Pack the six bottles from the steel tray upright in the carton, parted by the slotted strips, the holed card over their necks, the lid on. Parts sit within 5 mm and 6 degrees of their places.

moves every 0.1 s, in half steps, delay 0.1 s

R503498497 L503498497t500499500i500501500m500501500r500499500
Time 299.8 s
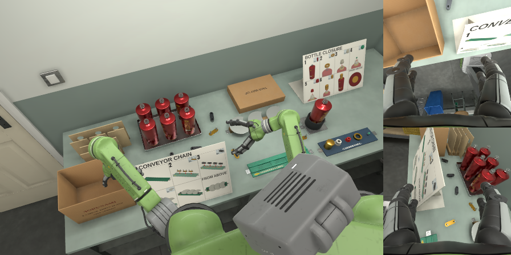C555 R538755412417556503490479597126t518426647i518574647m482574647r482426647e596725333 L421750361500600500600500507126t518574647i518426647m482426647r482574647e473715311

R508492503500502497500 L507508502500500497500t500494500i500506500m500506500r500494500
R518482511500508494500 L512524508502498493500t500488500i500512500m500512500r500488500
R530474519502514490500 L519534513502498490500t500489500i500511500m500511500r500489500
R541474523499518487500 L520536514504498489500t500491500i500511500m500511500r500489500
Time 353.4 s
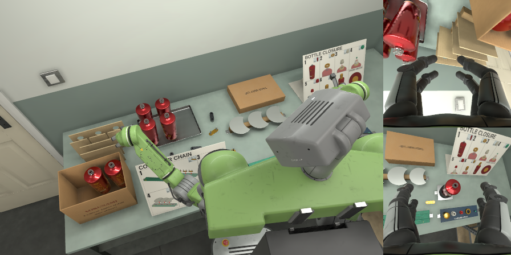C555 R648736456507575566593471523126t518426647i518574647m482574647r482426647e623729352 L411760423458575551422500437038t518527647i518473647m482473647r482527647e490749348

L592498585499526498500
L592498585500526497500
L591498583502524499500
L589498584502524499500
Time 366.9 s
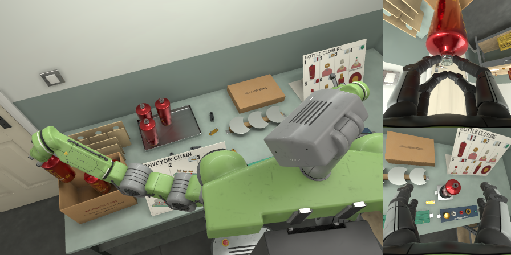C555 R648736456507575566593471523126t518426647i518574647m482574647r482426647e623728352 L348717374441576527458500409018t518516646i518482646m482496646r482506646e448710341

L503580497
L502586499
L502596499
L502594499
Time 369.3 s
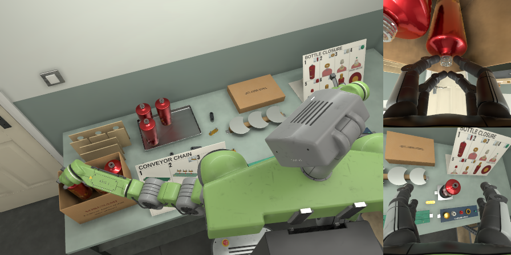C555 R648736456507575566593471523126t518426647i518574647m482574647r482426647e623728352 L347773375441576527458500409024t518519647i518479647m482493647r482509646e458735339

Lt500505500i500494499m500484500r500513500
Lt500501500i500498500
Li500503500
Li500504500
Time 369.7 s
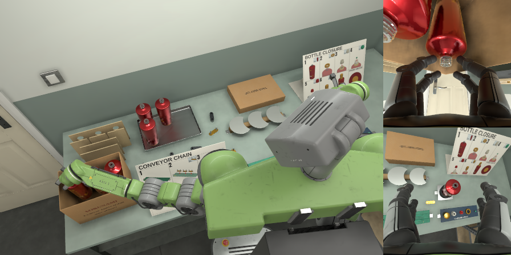C555 R648736456507575566593471523126t518426647i518574647m482574647r482426647e623728352 L347773375441576527458500409037t518525647i518472646m482480647r482521646e458735339

Lt500499500i500503500
hold
hold
L502498499
hold
L502498499
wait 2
L498496501t500495500i500505500m500505500r500495500
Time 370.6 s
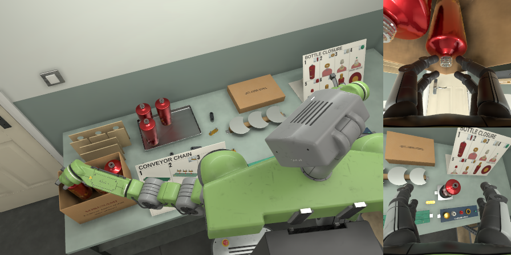C555 R648736456507575566593471523126t518426647i518574647m482574647r482426647e623728352 L347773375441576527458500409032t518524647i518476646m482476647r482524646e458735339

L497496503
L497496503t500495500i500505500m500505500
L500496500t500495500i500505500m500505500r500495500
Lt500495500i500499500m500505500
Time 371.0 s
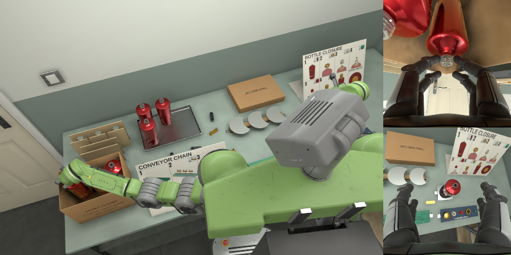C555 R648736456507575566593471523126t518426647i518574647m482574647r482426647e623728352 L346773376441576527458500409022t518519647i518480647m482481647r482519646e457734339

Lt500500499i500499500m500505500r500495500
Lt500500499m500505500r500495500
Lm500505500r500495500
Lm500505500r500495500
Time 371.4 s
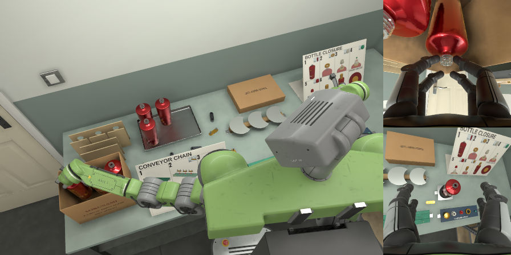C555 R648736456507575566593471523126t518426647i518574647m482574647r482426647e623728352 L346773375441576527458500409023t518518646i518479647m482487647r482513646e457734339

Lm500505500r500495500
Lm500505500r500495500
Lm500505500r500495500
Lt500496499i500507498m500506498r500495498
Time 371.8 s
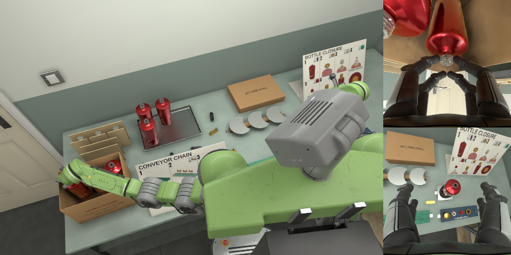C555 R648736456507575566593471523126t518426647i518574647m482574647r482426647e623728352 L346773375441576527458500409023t518518646i518479647m482493647r482507647e457734339

Lt500488495i500519493m500516491r500484491
Lt500481491i500529487m500526483r500475484
Lt500479490i500530486m500528482r500473483
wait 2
L503492497i500529486
L503486497
L503484497
L502484499
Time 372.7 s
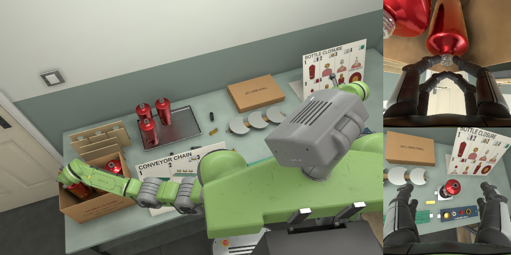C555 R648736456507575566593471523126t518426647i518574647m482574647r482426647e623728352 L346772375441576527458500409018t519516646i518482646m482495645r482505645e457734339

L504486499
L506490498
L507492496
L506492495
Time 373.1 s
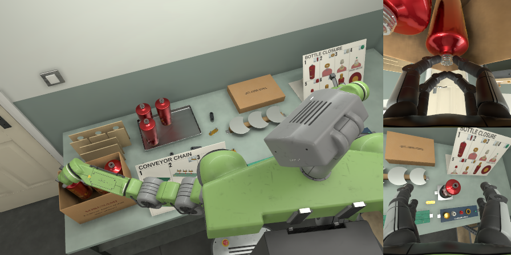C555 R648736456507575566593471523126t518426647i518574647m482574647r482426647e623728352 L346771375441576527458500409018t519516646i518482646m482495645r482505645e458734339

L506492495
L507494496
L507494496
L506496498
